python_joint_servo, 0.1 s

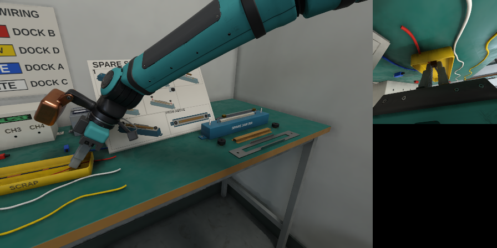R joints -29 14 103 42 43 -74, 706 472 28, 15 61 -78, -97 23 0, 13. Camera 230 461 278, 76 -54 -37, -58 -81 -1
arm.servo_j([-0.502, 0.236, 1.793, 0.740, 0.757, -1.294])
arm.gripper.move(0.013)

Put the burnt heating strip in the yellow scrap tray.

arm.servo_j([-0.503, 0.240, 1.798, 0.745, 0.751, -1.300])
arm.gripper.move(0.028)
